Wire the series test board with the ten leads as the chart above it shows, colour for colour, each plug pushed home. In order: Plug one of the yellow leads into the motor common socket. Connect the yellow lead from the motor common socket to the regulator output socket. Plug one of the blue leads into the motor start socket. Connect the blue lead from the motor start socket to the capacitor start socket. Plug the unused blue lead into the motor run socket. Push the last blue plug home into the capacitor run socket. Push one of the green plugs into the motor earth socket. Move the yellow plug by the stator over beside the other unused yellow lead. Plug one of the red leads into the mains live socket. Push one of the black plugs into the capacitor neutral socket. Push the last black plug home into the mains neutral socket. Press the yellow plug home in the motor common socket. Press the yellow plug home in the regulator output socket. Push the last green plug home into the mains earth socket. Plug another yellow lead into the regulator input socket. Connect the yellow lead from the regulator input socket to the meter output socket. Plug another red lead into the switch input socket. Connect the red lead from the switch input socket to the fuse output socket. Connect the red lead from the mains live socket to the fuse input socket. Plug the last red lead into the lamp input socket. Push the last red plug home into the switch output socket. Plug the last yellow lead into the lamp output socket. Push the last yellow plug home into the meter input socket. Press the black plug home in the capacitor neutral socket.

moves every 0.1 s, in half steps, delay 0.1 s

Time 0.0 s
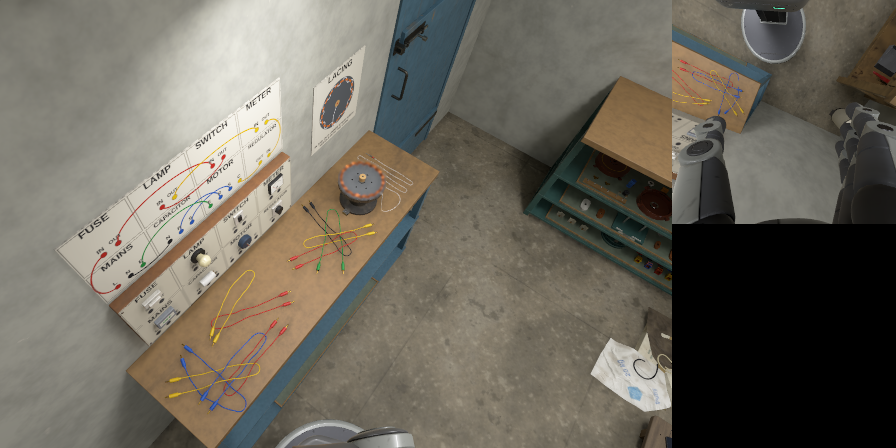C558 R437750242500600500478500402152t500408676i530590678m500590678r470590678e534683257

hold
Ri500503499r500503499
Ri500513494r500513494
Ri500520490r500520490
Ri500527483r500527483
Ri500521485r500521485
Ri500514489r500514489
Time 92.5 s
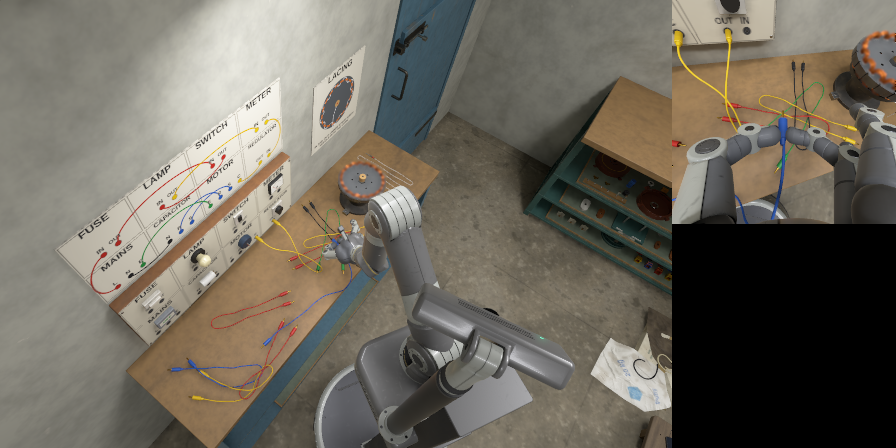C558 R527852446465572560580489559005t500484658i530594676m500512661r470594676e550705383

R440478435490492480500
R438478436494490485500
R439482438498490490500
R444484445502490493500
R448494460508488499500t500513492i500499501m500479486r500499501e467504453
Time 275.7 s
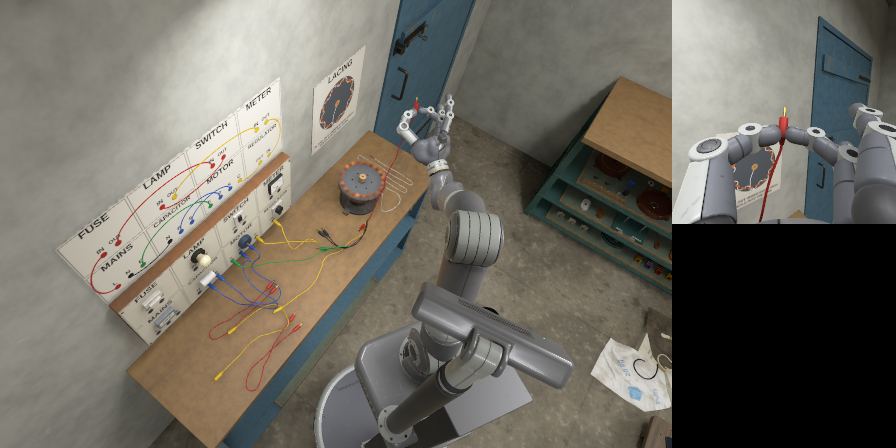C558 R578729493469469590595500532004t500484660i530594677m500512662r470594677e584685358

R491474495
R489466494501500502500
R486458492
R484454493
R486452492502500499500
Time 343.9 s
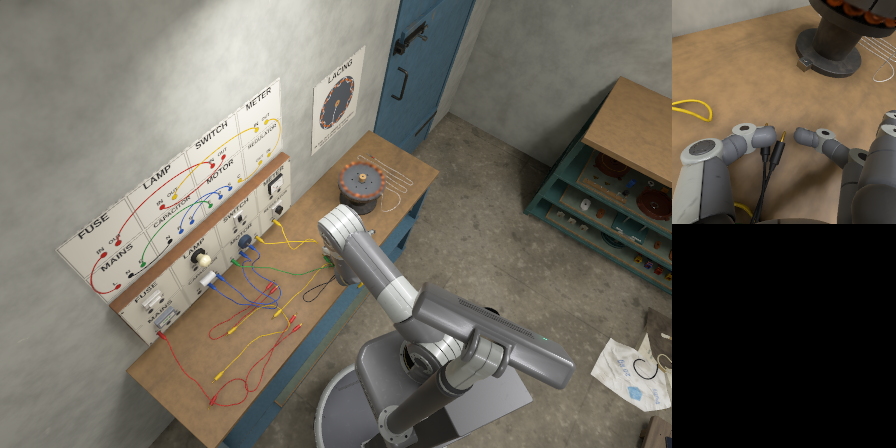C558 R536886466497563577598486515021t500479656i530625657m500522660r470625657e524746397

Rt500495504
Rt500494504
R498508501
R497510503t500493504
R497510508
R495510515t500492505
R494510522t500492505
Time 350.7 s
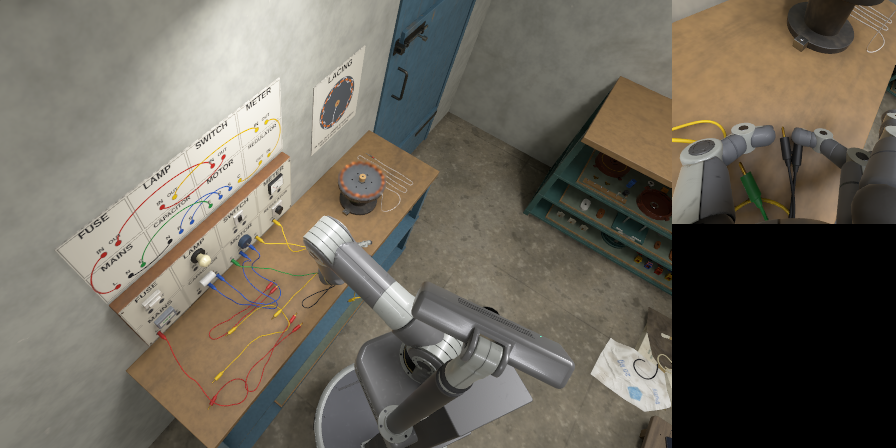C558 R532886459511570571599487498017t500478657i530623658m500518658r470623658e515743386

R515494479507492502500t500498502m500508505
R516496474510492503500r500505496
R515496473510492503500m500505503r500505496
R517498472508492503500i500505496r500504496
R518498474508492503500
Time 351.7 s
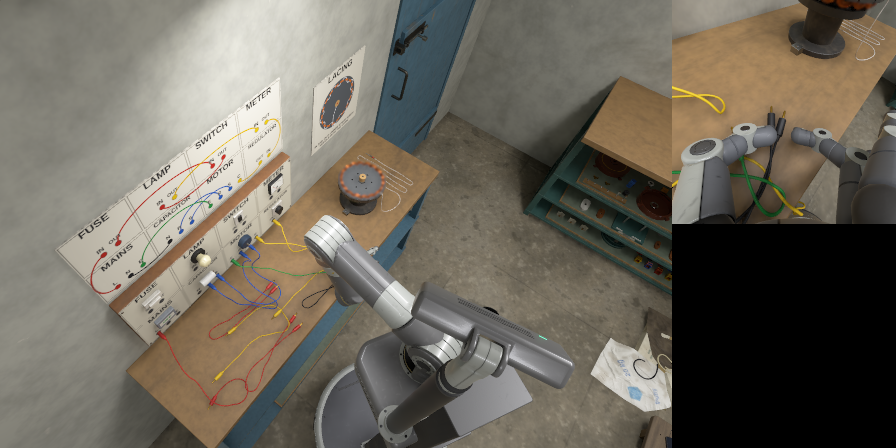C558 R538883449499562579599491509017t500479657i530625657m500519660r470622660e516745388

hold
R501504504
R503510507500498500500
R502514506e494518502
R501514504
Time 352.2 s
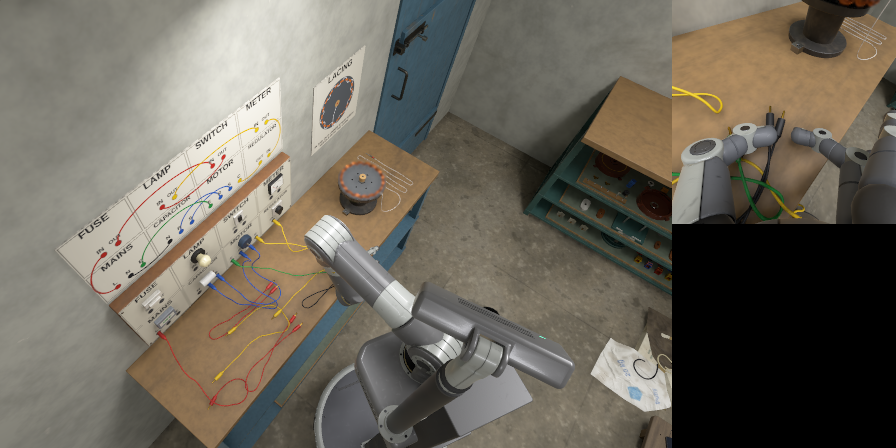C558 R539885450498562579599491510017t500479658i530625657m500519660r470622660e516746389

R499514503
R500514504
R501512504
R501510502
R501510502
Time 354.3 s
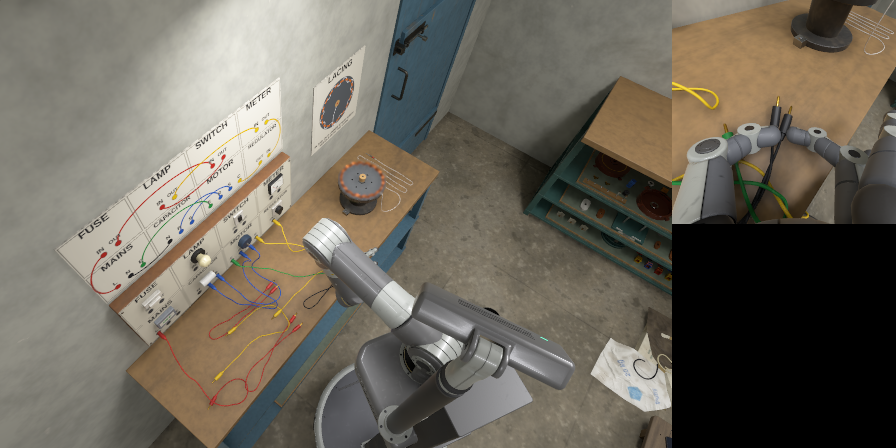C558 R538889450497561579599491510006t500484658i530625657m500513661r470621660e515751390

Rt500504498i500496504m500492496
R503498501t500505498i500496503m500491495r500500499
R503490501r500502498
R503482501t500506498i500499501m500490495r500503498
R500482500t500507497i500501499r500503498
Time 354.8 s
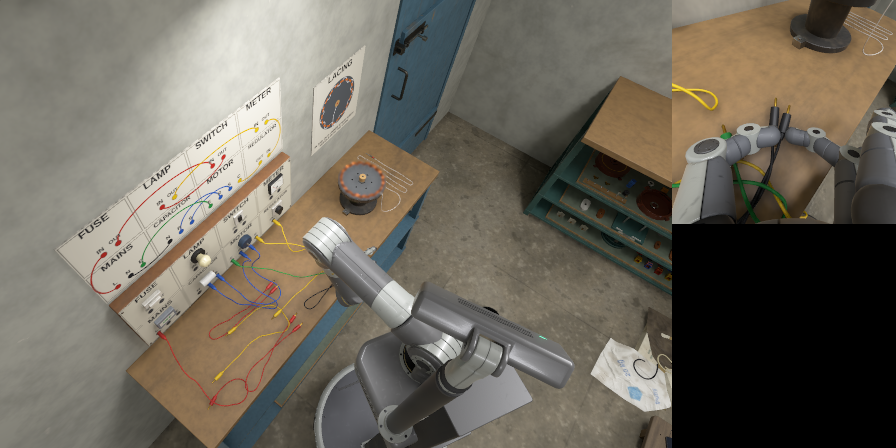C558 R539888451498561579599491510005t500483657i530616665m500512660r470614666e515750390

R500488500i500499500m500489494r500501499
R500496500t500506498i500497502m500493497r500497502
Rt500506497i500493505m500492496
Rt500507497i500492505m500491496r500496503
Ri500495503m500490495r500496502
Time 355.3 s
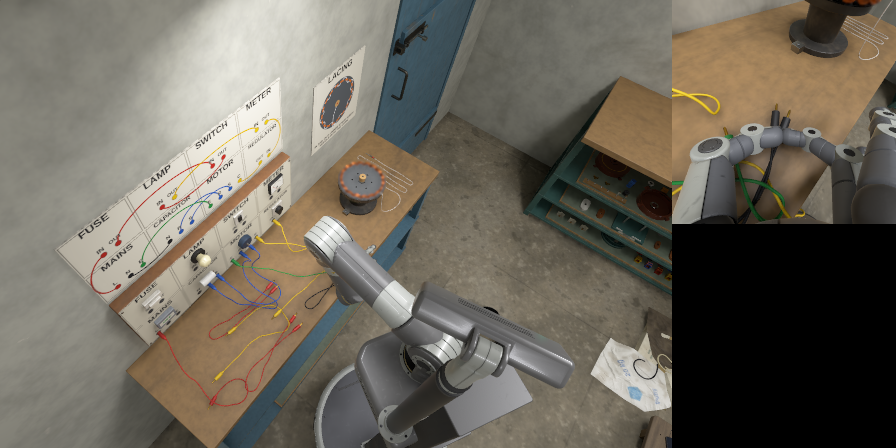C558 R539886451498561579599491510000t500487657i530613667m500506657r470613667e516748389

Rt500507496m500489494r500498501
R500496500t500504497i500503498m500494496r500502499
R501492502500502500500t500493500i500510493m500508500r500509494
R498494507498508501500t500483501i500515489m500521502r500512491
R494496513497516499500t500481503i500514489m500523503r500507494
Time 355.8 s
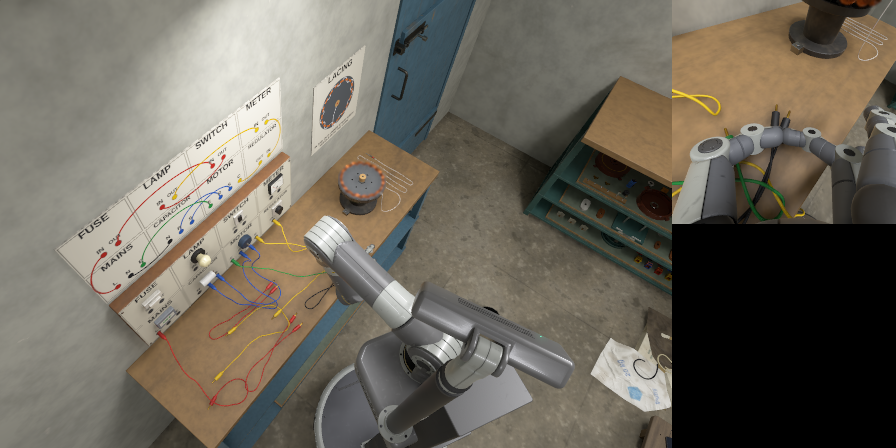C558 R539885451498561579599491509000t500487656i530611668m500507657r470614666e516747389

R494498517497520497500t500486502r500505495
R493500520496522500500r500505496
R494506517496520500500m500502500r500503497
R496512512497512499500t500499500r500503497
R498516507499506498500t500501500m500499500r500505496
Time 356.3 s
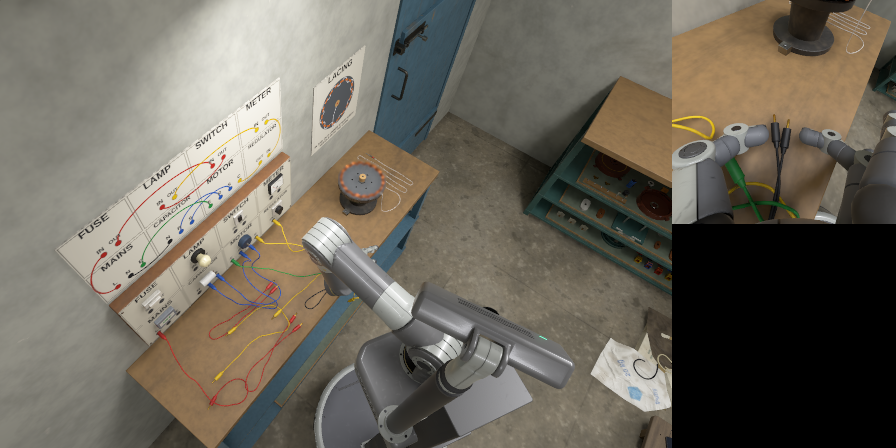C558 R538885455512564576599490492038t500469658i530624657m500529660r470619662e514745385

R500516504r500503497
R501514502t500501500
R502512499r500505496
R500508500r500504497
hold
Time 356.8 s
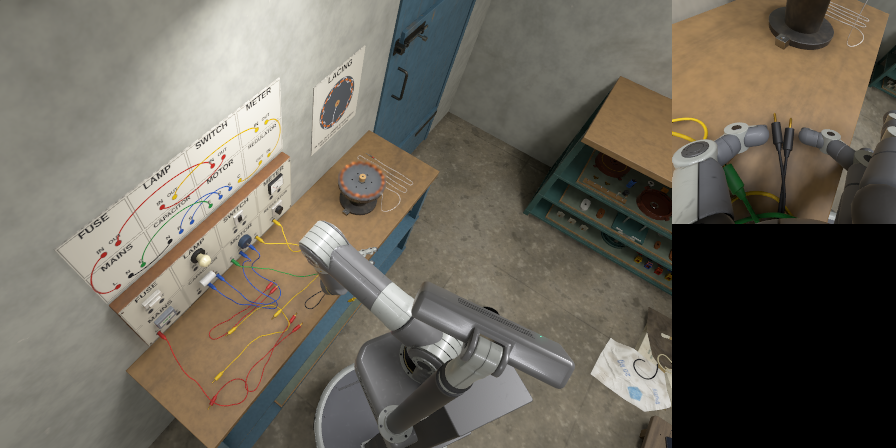C558 R537889456515564575599489490036t500469658i530625657m500528660r470617664e513749386

Rr500505496
Rt500499500r500504496
Rt500501500m500498500
Rt500504500m500495500
Rm500495500
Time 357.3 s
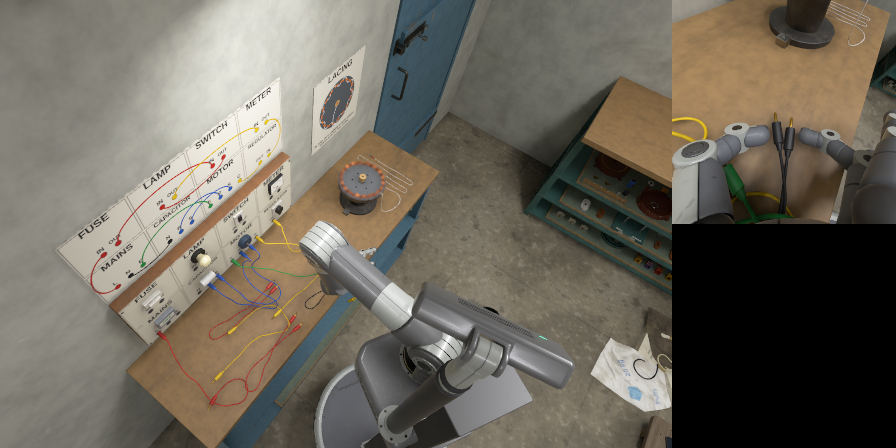C558 R537889456515564576599490490034t500470657i530625657m500527660r470621660e513749386

Rt500504500m500495500
Rt500503500m500495500
Rt500503500m500495500
Rt500503500m500495500
Rt500504500m500495500
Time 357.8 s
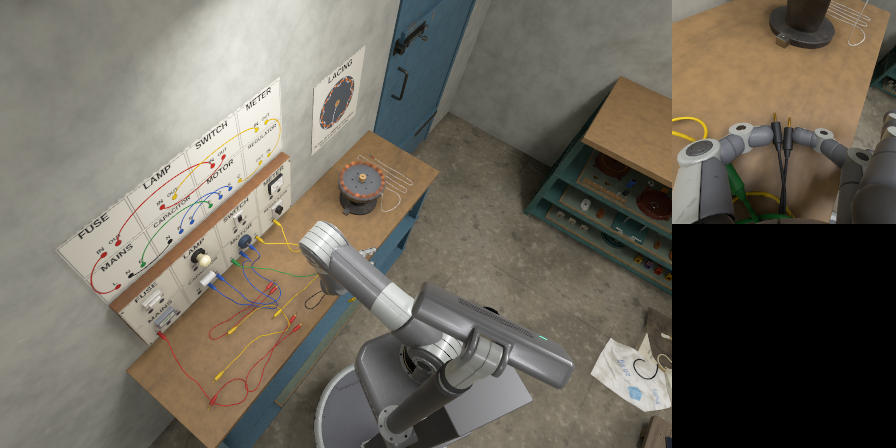C558 R537889456515564575599490490022t500475658i530625657m500520660r470620661e513749386

Rt500499500m500498499
Rt500503498i500496503m500493496r500502498
Rt500509495i500493506m500485491r500499501
Rt500514492i500492506m500478486r500495504
Ri500492506r500493505
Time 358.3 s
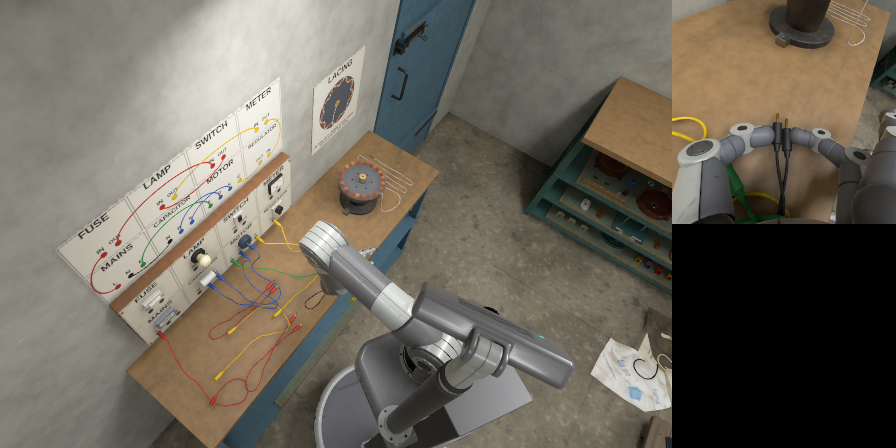C558 R537889456515564575599489490018t500476657i530620661m500517660r470618663e513749386

Rt500516492i500492506m500475486r500493505
Ri500492505r500492505
Ri500492505r500492505
Rt500516491i500492505m500475485r500492505
Ri500492505r500492504
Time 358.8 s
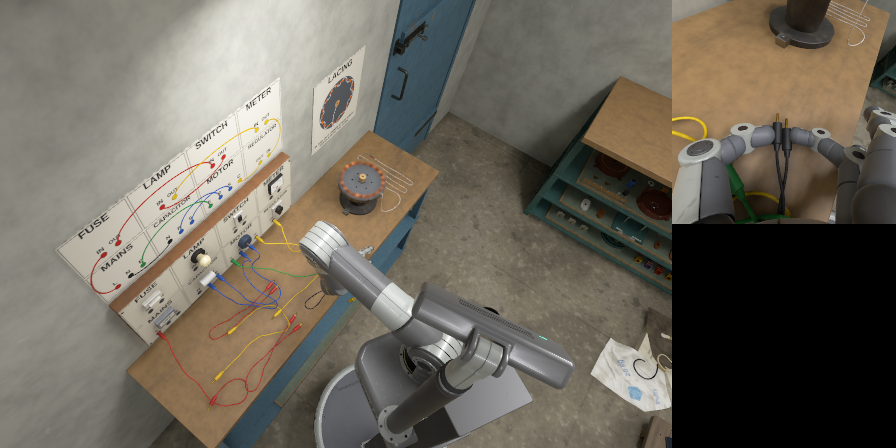C558 R537889456515564575599489490018t500476658i530607669m500517660r470607670e513749386

Ri500492504
Ri500491504r500494503
Ri500493503r500492504
hold
Rr500491504
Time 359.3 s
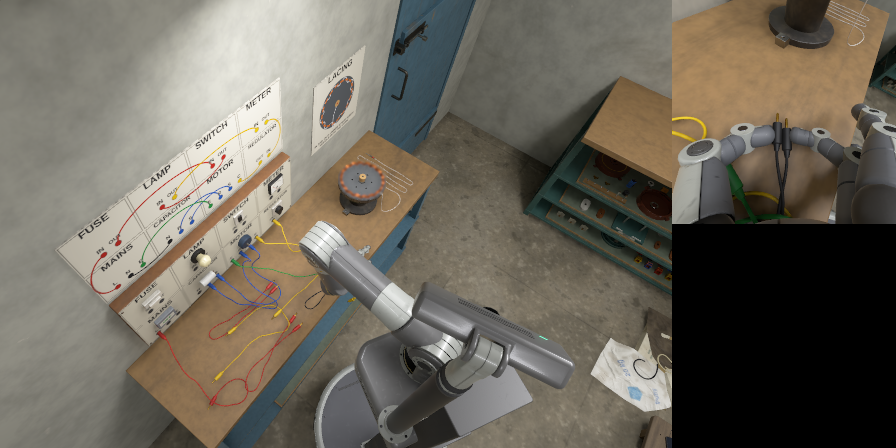C558 R537889456515564575599489490018t500476658i530596675m500517660r470604671e513749386

hold
Rr500491504
Rr500493504
hold
hold
Rr500491504
hold
hold
Rr500493504
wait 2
Rr500492504
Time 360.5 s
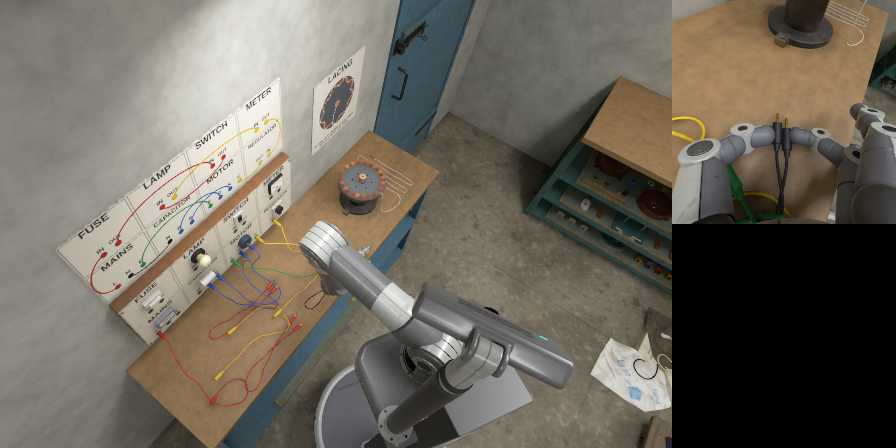C558 R538889456515564575599489489018t500476658i530595676m500517660r470603672e513749386

hold
hold
Rr500491504
hold
Rr500492504
Rr500493504
hold
Rr500492504
hold
hold
Rr500492504
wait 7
Rt500517491
hold
R496496501
R496490501
R497482503r500492504
R497480503m500475484
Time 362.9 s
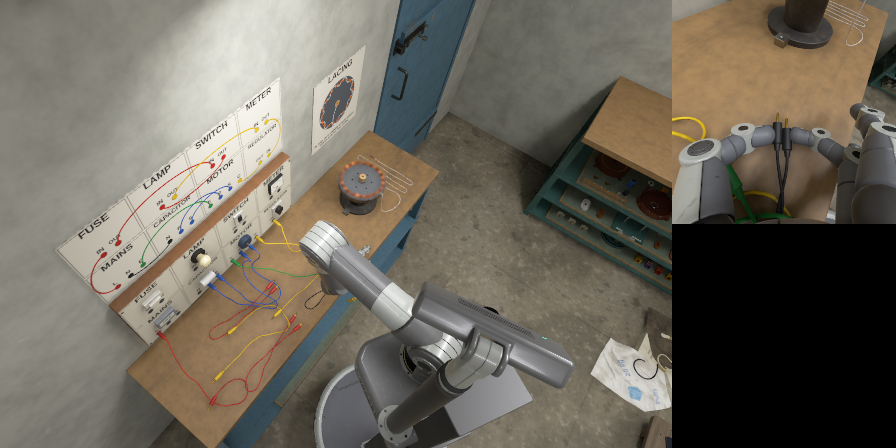C558 R538888456515564575599489489018t500477658i530595676m500517661r470602672e513748386

R497486503
R496494501
hold
hold
hold
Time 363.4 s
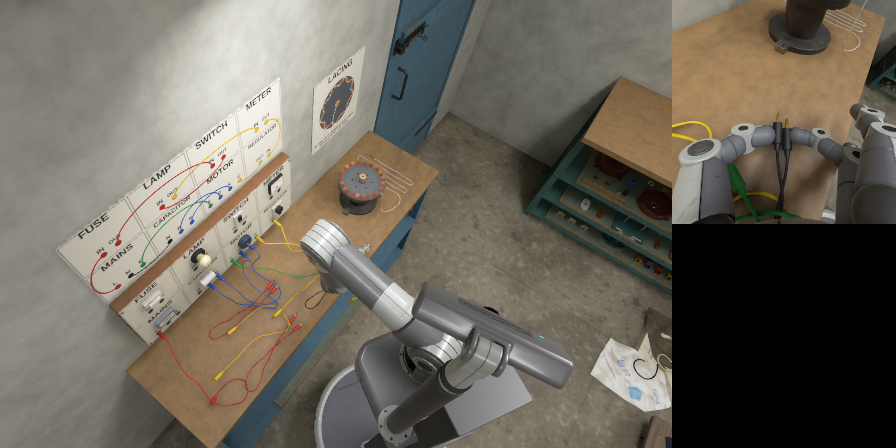C558 R537885456515564575599489489018t500477658i530595676m500517661r470599674e513745385

hold
hold
hold
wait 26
R501496502
R500490504
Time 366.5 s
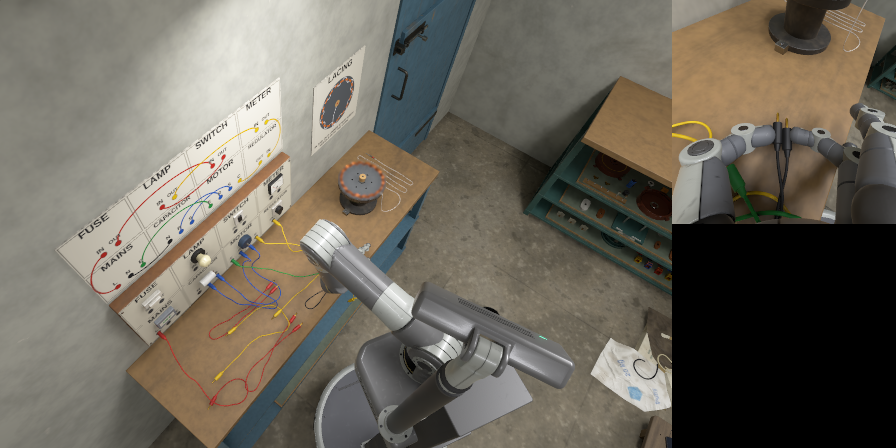C558 R537885456515564575599489490018t500477658i530595676m500517661r470598675e513745385

R501484508500500500500
R502478510
R502472516502500499500
R503470525503498497500
R504474533503498497500
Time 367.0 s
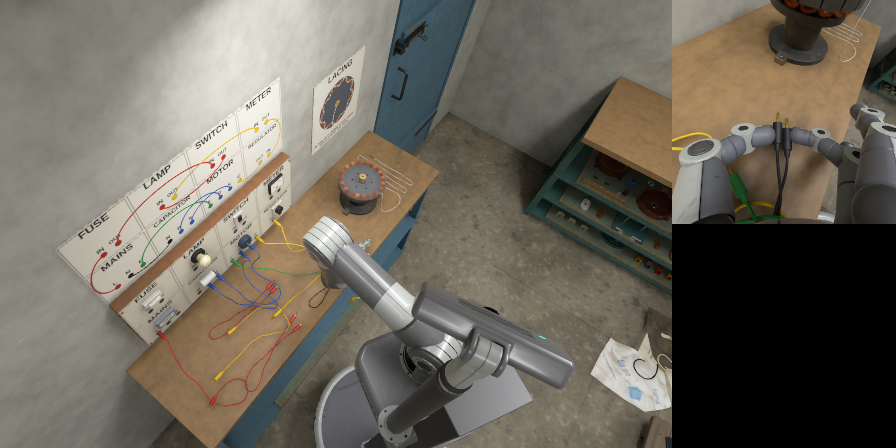C558 R538880459515563576599488490017t500477658i530595676m500517661r470595676e515741384

R504474537506498498500
R504474537506496498500
R506474536506496498500
R506472536506496500500
R503468535507494502500
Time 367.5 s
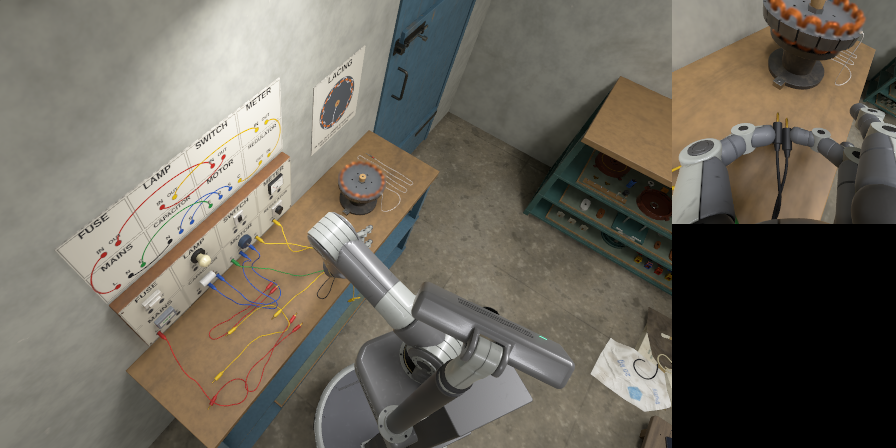C558 R539872470514559579599486492017t500477658i530595676m500517661r470595676e518738385

R502462533509492501500
R505460528509492501500
R504460526510492503500
R504460526510492503500
R504458526510492503500
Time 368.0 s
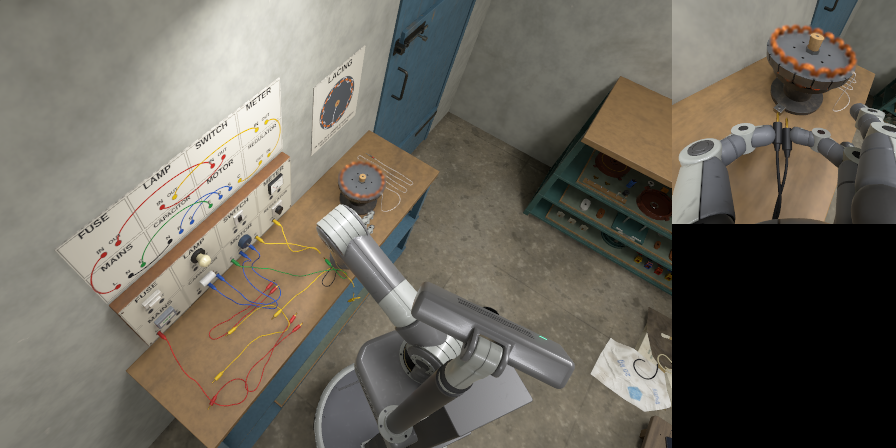C558 R539861478508552585599488498017t500477658i530595676m500517661r470595676e523733388

R503456525512492502500
R504456520510492503500t500516490
R500454517510490503500
R503452512510492503500e515476494
R500452506510492503500
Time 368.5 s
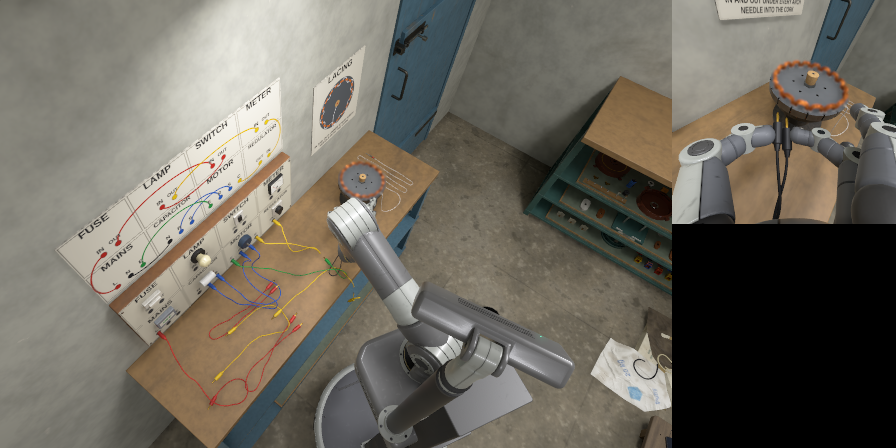C558 R540849484500545590599490505018t500477658i530595676m500517661r470595676e529726389

R498450505510492503500
R500450506510494503500
R500450506510492505500
R500450506510492505500
R502454506510494503500
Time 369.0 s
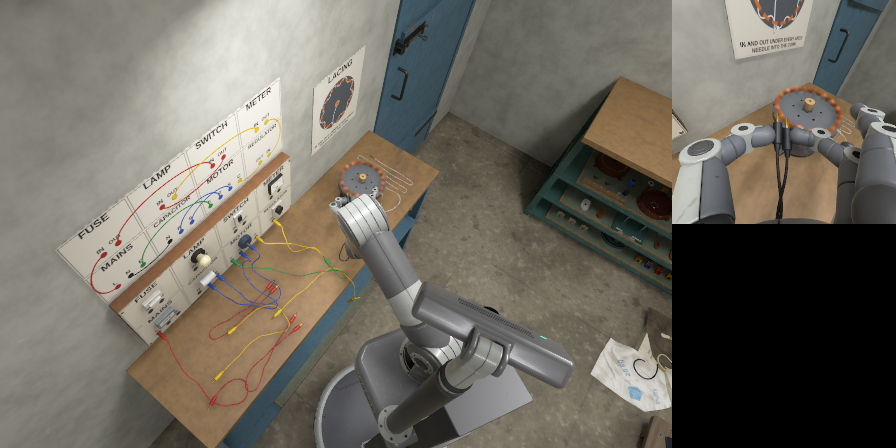C558 R539835486492536593599493512017t500477658i530595676m500517661r470595676e534719386

R502460506507494502500
R500470504505496502500
R501482502504498500500
R498492501
R498496501
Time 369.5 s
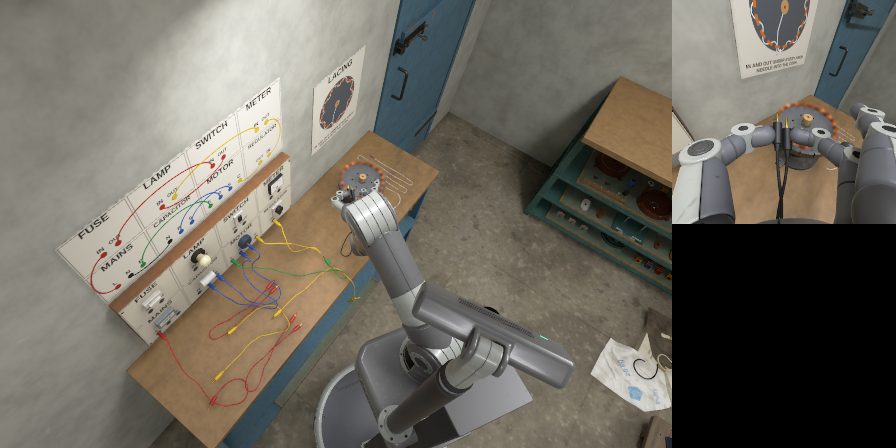C558 R540826487488531594599493515017t500477658i530595676m500517661r470595676e538714385

hold
hold
hold
hold
hold
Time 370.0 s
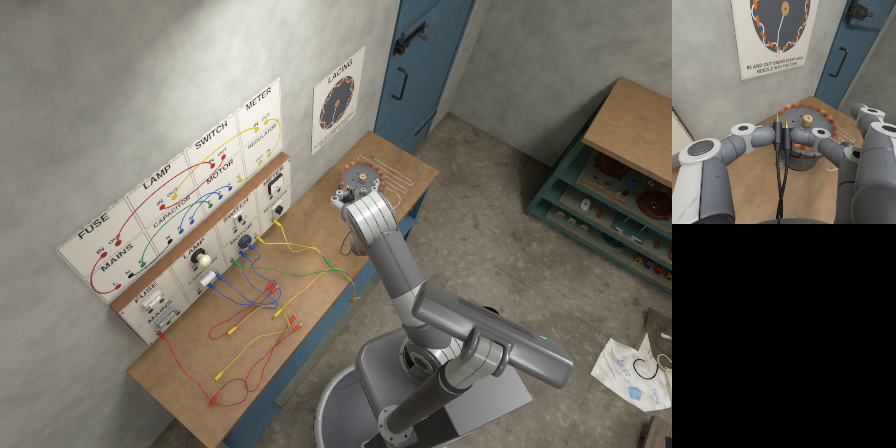C558 R539826487488531594599493515017t500477658i530595676m500517661r470595676e538713385

hold
hold
hold
hold
hold
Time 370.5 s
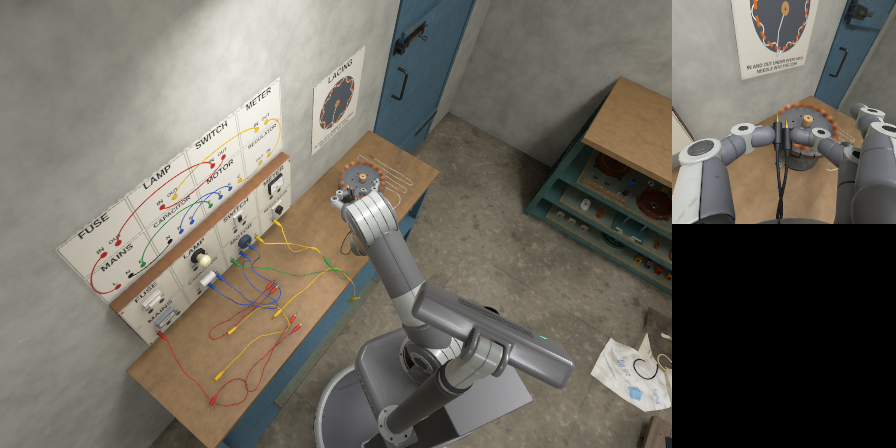C558 R539826487488531594599493515017t500477658i530595676m500517661r470595676e538713385

hold
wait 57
Rm500475485
hold
R499500498t500515491m500477486
R493498488498498501500t500513492m500480488
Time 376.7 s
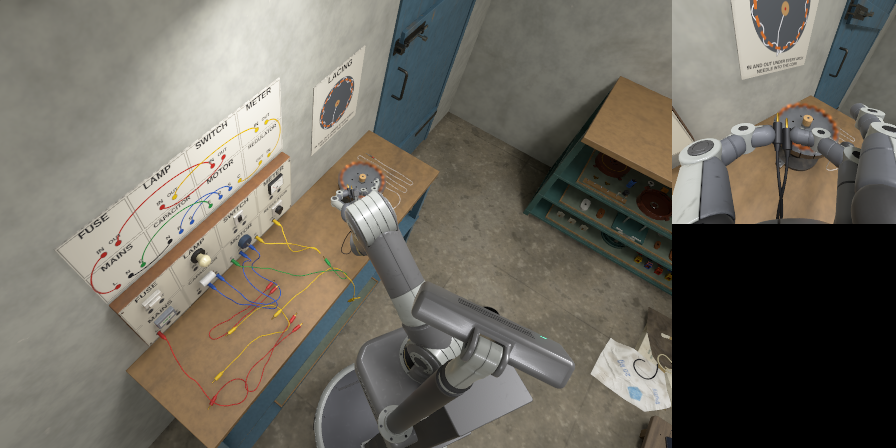C558 R539826487488531594599493515017t500477658i530595676m500517661r470595676e538713385

R485496474497496503500t500511493m500482490
R477492451497494503500t500510494m500484491e499480470
R466488434494492502500m500485492e500470457
R459486424493492503500t500509495m500486492
R459486424489492504500
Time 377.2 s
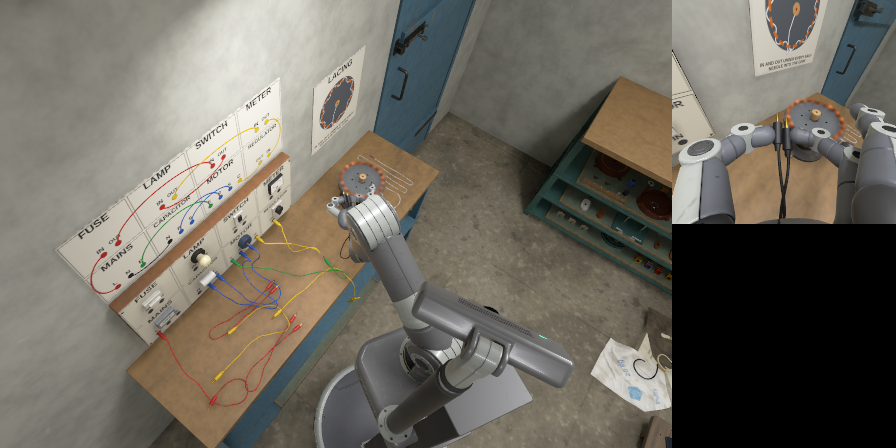C558 R534824477483533593598495520018t500477658i530595676m500517661r470595676e539709378

R462488431482492503500m500487493
R466488440475492501500t500508495
R471488447470492499500t500508496
R472490451466492496500m500488493
R468488446465492494500t500508497m500487494
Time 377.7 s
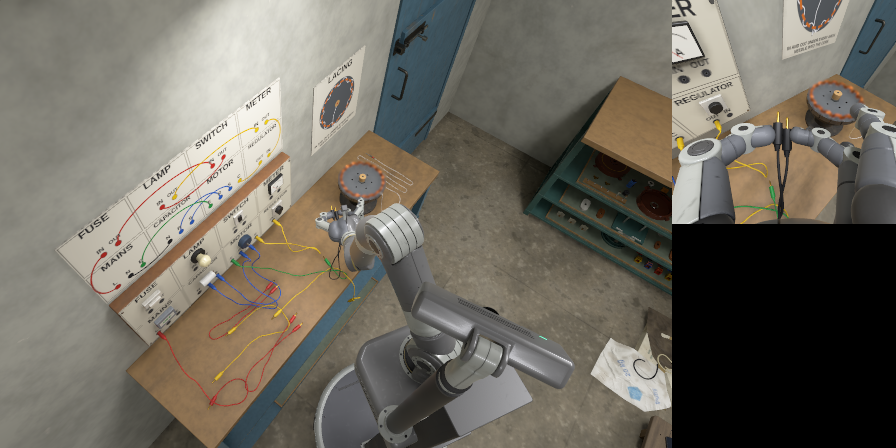C558 R524821458476550583596502527015t500478657i530595676m500516660r470595676e549695364

R463486437465490494500t500505499
R455488429469490497500t500500503i500530481m500503505r500530481
R449492424473488498500t500501503m500502505
R443496421478488498500t500503502
R439498421485488500500t500505501
